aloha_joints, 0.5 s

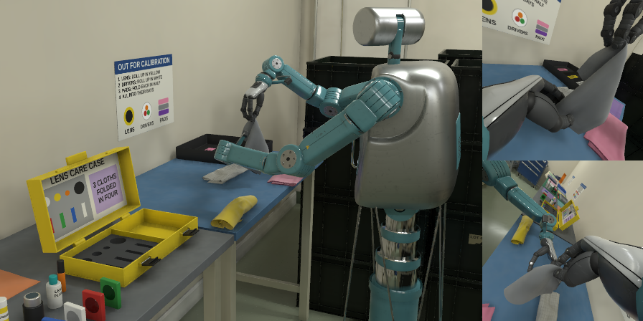R joints 70 20 -34 79 72 -88 -28, 574 -92 1078, 4 10 -99, 37 92 10, 0, tips 17 42 123, 24 56 125, 4 54 124. L joints 51 3 -25 51 83 -60 -2, 579 -38 928, -37 -80 -47, -91 42 0, 26, tips 16 -30 123, 21 -68 124, 4 -74 124. Torso joints 324. Base. Camera -213 1799 1462, 39 -88 -26, -91 -40 1
[0.886, 0.051, -0.443, 0.894, 1.442, -1.051, -0.034, 0.27, 0.016, -0.030, 0.123, 0.021, -0.068, 0.124, 0.004, -0.074, 0.124, 1.227, 0.342, -0.591, 1.381, 1.261, -1.530, -0.485, 0.00, 0.017, 0.042, 0.123, 0.024, 0.056, 0.125, 0.004, 0.054, 0.124, 0.324, 0.000, 0.000, 0.000]

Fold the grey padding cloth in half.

[0.886, 0.051, -0.443, 0.894, 1.442, -1.051, -0.035, 0.14, 0.016, -0.037, 0.122, 0.021, -0.061, 0.123, 0.004, -0.067, 0.124, 1.227, 0.342, -0.591, 1.380, 1.261, -1.530, -0.486, 0.00, 0.018, 0.065, 0.112, 0.020, 0.038, 0.117, 0.004, 0.048, 0.120, 0.324, 0.000, 0.000, 0.000]
